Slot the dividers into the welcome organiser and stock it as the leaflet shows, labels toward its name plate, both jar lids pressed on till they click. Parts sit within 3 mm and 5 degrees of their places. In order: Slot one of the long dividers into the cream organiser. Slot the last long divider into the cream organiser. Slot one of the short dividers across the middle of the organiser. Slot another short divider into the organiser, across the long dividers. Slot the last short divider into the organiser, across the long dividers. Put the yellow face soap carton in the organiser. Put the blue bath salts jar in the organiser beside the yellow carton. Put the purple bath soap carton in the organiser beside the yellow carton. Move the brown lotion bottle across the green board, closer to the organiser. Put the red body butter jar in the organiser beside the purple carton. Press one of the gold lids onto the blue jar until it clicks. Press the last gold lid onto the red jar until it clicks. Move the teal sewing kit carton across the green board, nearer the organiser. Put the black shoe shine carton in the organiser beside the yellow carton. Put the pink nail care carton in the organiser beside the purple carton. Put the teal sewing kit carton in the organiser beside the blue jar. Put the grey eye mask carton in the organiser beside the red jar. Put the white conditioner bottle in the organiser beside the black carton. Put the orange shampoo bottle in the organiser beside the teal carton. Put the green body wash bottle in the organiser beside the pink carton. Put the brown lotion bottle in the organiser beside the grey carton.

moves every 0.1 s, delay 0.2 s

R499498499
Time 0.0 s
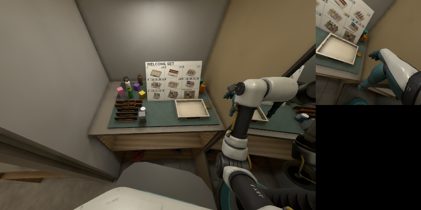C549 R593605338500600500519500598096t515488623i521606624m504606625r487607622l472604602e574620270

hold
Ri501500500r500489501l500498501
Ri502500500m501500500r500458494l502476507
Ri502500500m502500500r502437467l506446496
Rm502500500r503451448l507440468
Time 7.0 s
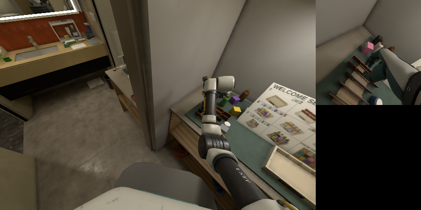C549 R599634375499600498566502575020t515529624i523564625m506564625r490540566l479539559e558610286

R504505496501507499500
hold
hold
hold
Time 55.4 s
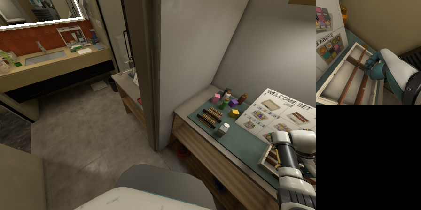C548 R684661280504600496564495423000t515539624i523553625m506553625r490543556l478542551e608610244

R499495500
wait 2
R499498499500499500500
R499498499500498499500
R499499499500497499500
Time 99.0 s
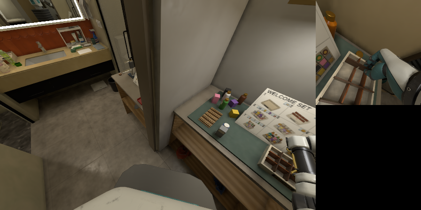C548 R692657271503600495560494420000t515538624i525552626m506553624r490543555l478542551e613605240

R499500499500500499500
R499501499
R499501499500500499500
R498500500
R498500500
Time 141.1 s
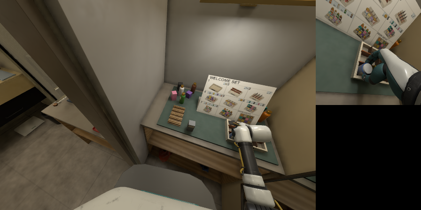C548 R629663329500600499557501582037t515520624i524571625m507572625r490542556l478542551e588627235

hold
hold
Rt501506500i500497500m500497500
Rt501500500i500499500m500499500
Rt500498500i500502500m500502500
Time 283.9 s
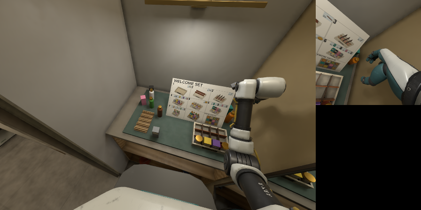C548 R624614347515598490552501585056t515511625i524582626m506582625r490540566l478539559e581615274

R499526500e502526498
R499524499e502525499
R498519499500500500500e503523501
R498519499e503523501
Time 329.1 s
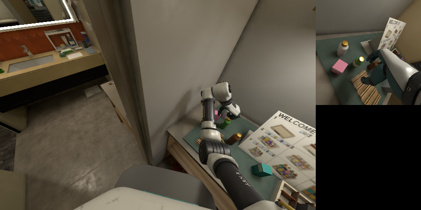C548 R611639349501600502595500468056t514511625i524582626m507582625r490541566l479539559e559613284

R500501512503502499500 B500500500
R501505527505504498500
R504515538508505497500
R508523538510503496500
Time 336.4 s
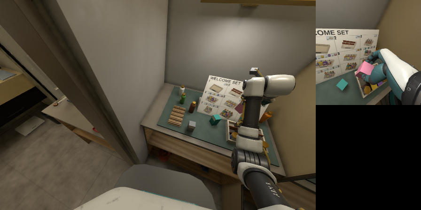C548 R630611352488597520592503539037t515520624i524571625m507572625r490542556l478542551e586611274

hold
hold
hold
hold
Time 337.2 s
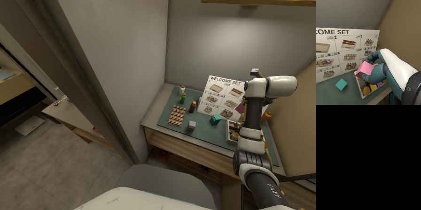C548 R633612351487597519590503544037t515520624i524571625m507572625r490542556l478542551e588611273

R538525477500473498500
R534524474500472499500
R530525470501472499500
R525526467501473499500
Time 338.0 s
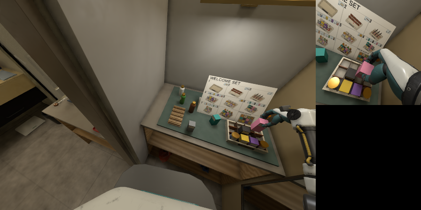C548 R658637332482598507539501592037t515520624i524571625m507572625r490542556l478542551e616601238

R498517499
hold
hold
R499498499
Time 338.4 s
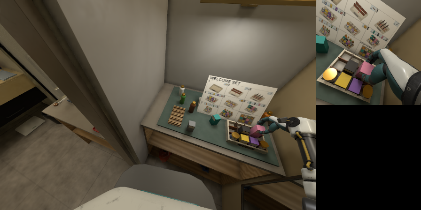C548 R659646330481598507535500594037t515520624i524571625m507572625r490542556l478542551e615603237

hold
R499501499
R498506500500502500500
R498512500
R499515500
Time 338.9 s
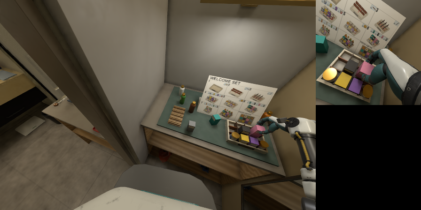C548 R659647330481598507536500593037t515520624i524571625m507572625r490542556l478542551e615603237

R499516500
R499515500
R499512500
R499508499
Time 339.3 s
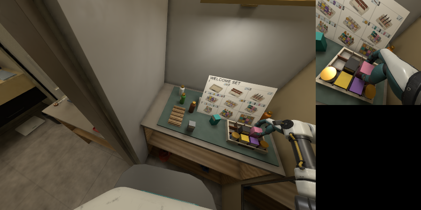C548 R659653330481598507537501593037t515520624i524571625m507572625r490542556l478542551e612606239

R498505499
R498502499
hold
hold
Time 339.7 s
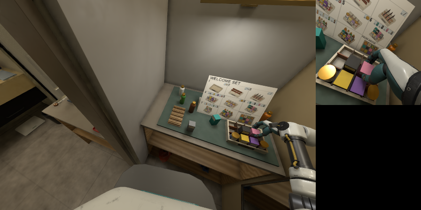C548 R659657330481598507537501593037t515520624i524571625m507572625r490542556l478542551e611607240

Rt500504500i500498500m500498500
Rt500499500i500499500m500499500
Rt500498500i500502500m500502500
Rt500496500i500504500m500504500
Rt500492500i500511500m500511500r500499502l500499501
Rt500494500i500509500m500509500r500499504l501497503
Rl500499504
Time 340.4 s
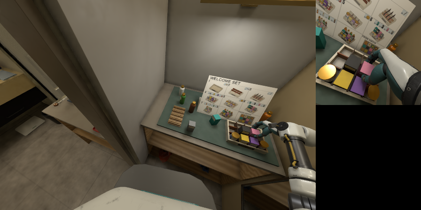C548 R659657330481598507537501593044t515516625i524575625m507575625r490542556l478542551e611607240

Rr500499506l500499503
Rl500501504
Rr500499505l501499504
Rr500500502l501499504
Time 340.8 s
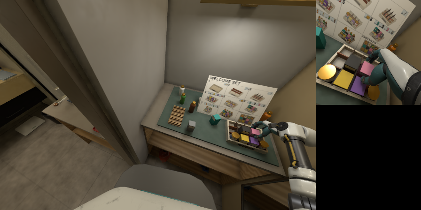C548 R659657330481598507537501593056t515511625i524582625m507583625r490541562l478540555e611607240

Rr500500501
R499493499
R499485499
R495477504499503499500
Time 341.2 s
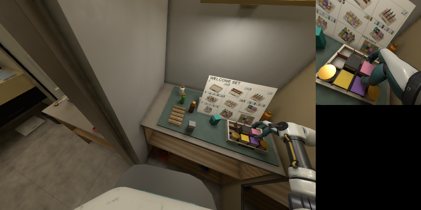C548 R659657330481598507537501593057t515511624i524582625m507583625r490540566l479539559e611607240

R488473514498508498500
R478474524496514497500
R470479531495520497500
R464486532495524498500
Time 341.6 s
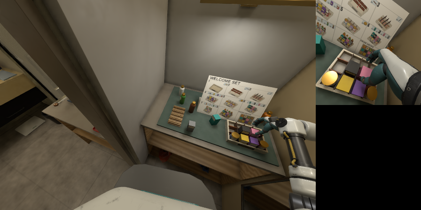C548 R656649334483598507544501590057t515511624i524582625m507583625r490540566l479539560e611607240

R461493530495525499500
R459498526495525500500
R458502523496526500500
R456505521496526498500
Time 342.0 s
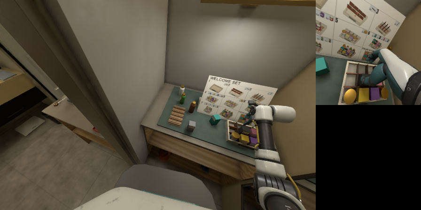C548 R641645347487599504573506568057t515511624i524582625m507583625r490540566l479539560e594617258

R453508520496526497500
R451509520496525495500
R451510519496524494500
R456510515496520494500
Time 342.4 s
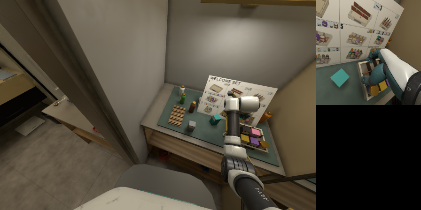C548 R626647354491599504590507542057t515511624i524582625m507583625r490540566l479539560e578619269

R465508511497515494500
R477505507498510496500
R489501503
hold
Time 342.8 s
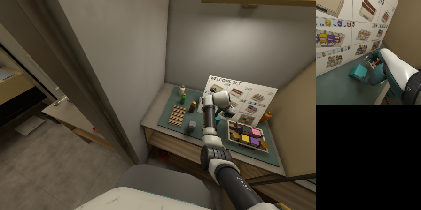C548 R611651359499600501598500517057t515511624i524582625m507583625r490540566l479539560e561618279

hold
hold
R499506499
R499514499500499499500
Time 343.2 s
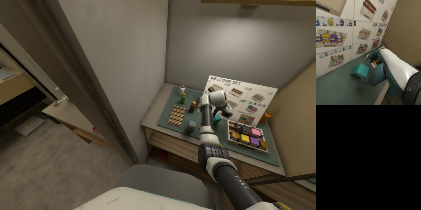C548 R610652360500600500599500515057t515511624i524582625m507583625r490540566l479539560e558617281

R499518499
R499515499
R499508499500500500500
hold
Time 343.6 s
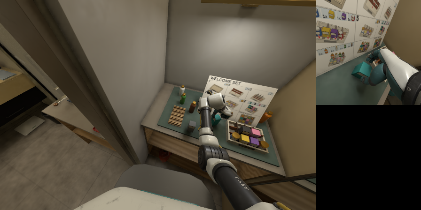C548 R610657360501600500599499516057t515511624i524582625m507583625r490540566l479539560e558617280

hold
hold
Rt500505500i500495500m500495500
R499498500
Rt500505500i500495500m500495500
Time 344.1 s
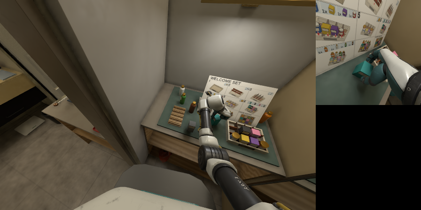C548 R610659360501600500599499516056t515511625i524582625m507583625r490540566l479539560e558618280

Rt500504500i500495500m500495500
R499498499t500504500i500495500m500495500
Rt500504500i500495500m500495500
Rt500504500i500495500m500495500
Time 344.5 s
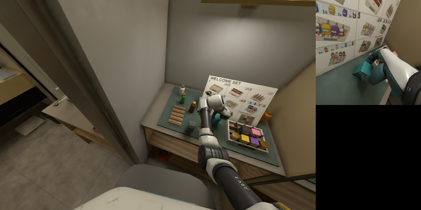C548 R610659360501600500599499516042t515518625i524574625m507574625r490540566l479539560e558617280

Rt500499500i500495500m500495500
Rt500503499i500499499m499499499
Rt500509498i500498499m499498499r500500498l500501498
Rt501512498r500500497l501500497
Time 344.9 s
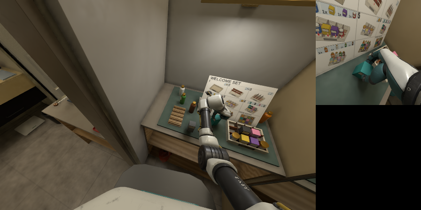C548 R610659360501600500599499516039t515517625i524571626m507571626r490540566l479539560e558617280

Ri499496500m500496499l501500497
Rt500508499r500500497l501500498
Ri499495499r500500497l500500498
Rl500500498
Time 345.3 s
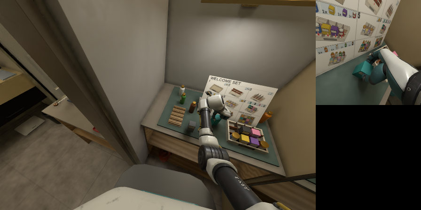C548 R610659360501600500599499516037t515520624i523572626m506572625r491540562l479539556e558617280

Rr500500497l500500498
hold
R499497499r499501497l500501498
R500492498500498500500
R503486497500495500500
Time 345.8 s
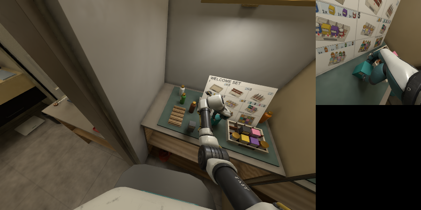C548 R610659360501600500599499516037t515520624i523571625m506572625r491540559l479539554e558617280

R508481494500488500500r500501499l500501499
R513479492500480500500
R517477491500475501500
R521474490501473501500r500502499l500501499
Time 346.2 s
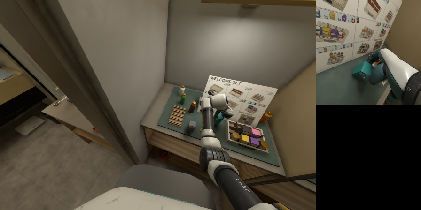C548 R613654358500600500596500527037t515520624i523571625m506572625r490541557l478541552e560619278

R524473490501472500500
R526475489502472499500
R525482484501472499500
R524490477500472499500
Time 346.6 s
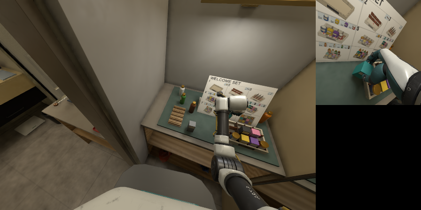C548 R621645355500600501580500560037t515520624i523571625m506572625r490543556l478542551e570622271

R522498470500472499500
R520504467499474499500
R514508472499479499500
R508510482500487500500
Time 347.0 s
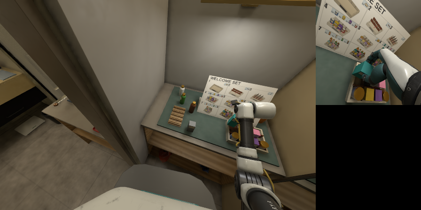C548 R631642346501600501551498586037t515520624i523571625m506572625r490543556l478542551e587621257

R503507491500493500500
hold
hold
hold
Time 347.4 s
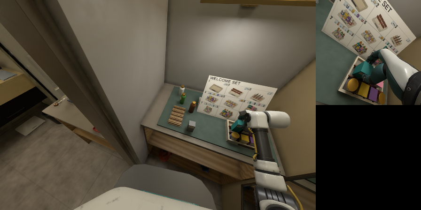C548 R634646340502600501536499593037t515520624i523571625m506572625r490543556l478542551e597619245

hold
hold
R499503499
R499509500500501501500
R498515500
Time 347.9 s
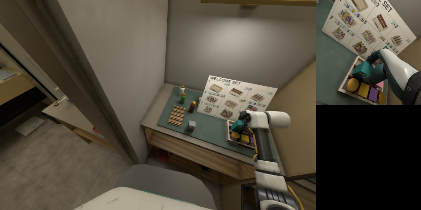C548 R635646340502600501536499593037t515520624i523571625m506572625r490543556l478542551e597619245

R499516500
R499516500
R499514500
R498511499
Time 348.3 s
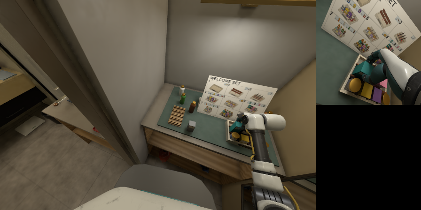C548 R635652340501600500537500593037t515520624i523571625m506572625r490543556l478542551e595621245

R499507499
R499503499
R499500500
hold
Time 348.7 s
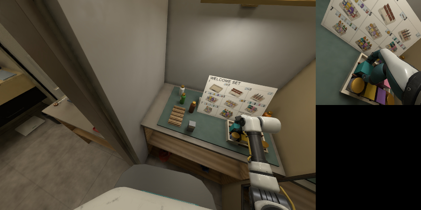C548 R635657340501600500537499593037t515520624i523571625m506572625r490543556l478542551e594622245

hold
Rt501504500i500498500m500498500
Rt500501500i500500501m500500501
Rt500498500i500502500m500502500
Rt500496500i500504500m500504500
Rt500491500i500510499m500511499r500499502l500499501
Rt500493500i500509500m500509500r500497503l501497503
